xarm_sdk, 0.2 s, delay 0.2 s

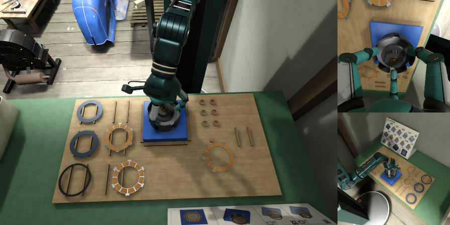R 378 3 939, 2 0 -100, -99 15 -2, 73, tips 0 -47 151, 38 22 152, -38 22 152. Base. Camera 645 93 1450, -45 -12 -89, -24 97 -1
arm.set_servo_cartesian([377.8, 2.7, 939.3, -178.8, 0.4, -98.8])
arm.set_gripper_position(421)
arm.move_thumb(0.0, -46.6, 151.0)
arm.move_index(38.0, 21.9, 152.1)
arm.move_middle(-38.4, 22.2, 152.2)
base.move(0.0, 0.0, 0.0)

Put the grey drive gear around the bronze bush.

arm.set_servo_cartesian([385.1, 22.2, 967.3, -180.1, 0.3, -98.6])
arm.set_gripper_position(850)
arm.move_thumb(0.0, -83.3, 149.1)
arm.move_index(82.8, 48.0, 143.2)
arm.move_middle(-75.1, 43.5, 146.5)
